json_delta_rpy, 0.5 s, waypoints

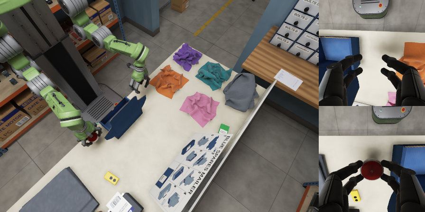R 543 -232 900, 0 -1 -100, -1 100 -1, 41, tips 19 -28 146, 18 29 146, -18 28 146, -18 -28 146. L 547 150 928, 0 -17 -99, 0 99 -17, 45, tips 18 31 146, 18 -30 146, -18 -31 146, -18 31 146. Base. Camera 1013 -211 1806, -30 34 -89, 78 63 -2

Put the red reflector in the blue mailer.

{"right": {"position": {"x": 0.8, "y": 138.3, "z": -11.0}, "rotation": {"roll": 0.4, "pitch": 0.1, "yaw": 0.0}, "grip": 0.20, "thumb": {"thumb_x": -0.3, "thumb_y": 12.9, "thumb_z": -3.5}, "index": {"index_x": 0.0, "index_y": -18.2, "index_z": -4.8}, "middle": {"middle_x": 0.0, "middle_y": -18.0, "middle_z": -4.9}, "ring": {"ring_x": 0.0, "ring_y": 16.7, "ring_z": -4.7}}, "left": {"position": {"x": -0.1, "y": 0.2, "z": 0.1}, "thumb": {"thumb_x": 0.0, "thumb_y": -0.4, "thumb_z": -0.1}, "index": {"index_x": 0.0, "index_y": -0.3, "index_z": 0.1}, "middle": {"middle_x": 0.0, "middle_y": -0.3, "middle_z": 0.0}, "ring": {"ring_x": 0.0, "ring_y": -0.4, "ring_z": -0.1}}, "base": {"forward": -0.1, "left": 0.0, "turn_left": 0.0}}
